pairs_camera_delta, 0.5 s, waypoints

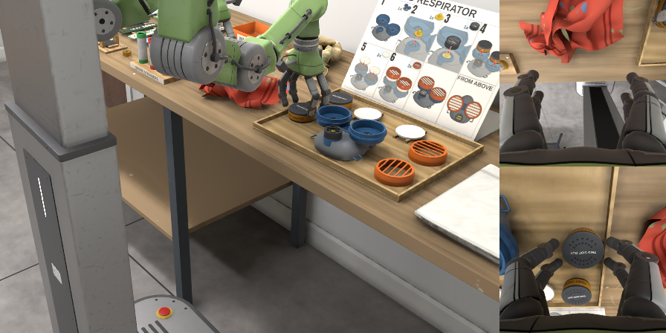R 133 -154 1591, 0 86 51, -67 -38 64, 70, tips 18 -43 147, 18 43 147, -18 43 147, -18 -43 147. L -92 -285 1603, 0 86 51, 61 40 -68, 126, tips 18 74 147, 18 -74 147, -18 -74 147, -18 74 147. Base. Camera 716, 0 -86 -51

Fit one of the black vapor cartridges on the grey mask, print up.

R: position x=+1 y=+3 z=+2 rotation rx=+0.0 ry=+0.3 rz=+0.0 grip=-27 thumb thumb_x=+0 thumb_y=+11 thumb_z=-1 index index_x=+0 index_y=-14 index_z=-1 middle middle_x=+0 middle_y=-14 middle_z=-1 ring ring_x=+0 ring_y=+14 ring_z=-1 | L: position x=+0 y=+0 z=+0 rotation rx=+0.1 ry=+0.0 rz=+0.0 | base forward=+0 left=+0 turn_left=+0.0
